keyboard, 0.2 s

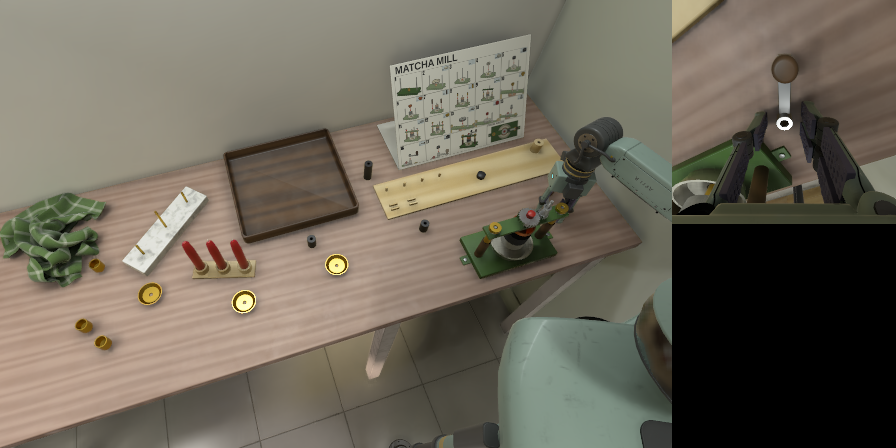R 543 920 575, -2 99 -13, 98 -1 -19, 39. Base. Camera 941, -1 86 51, 100 1 0

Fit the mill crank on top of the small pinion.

> x29
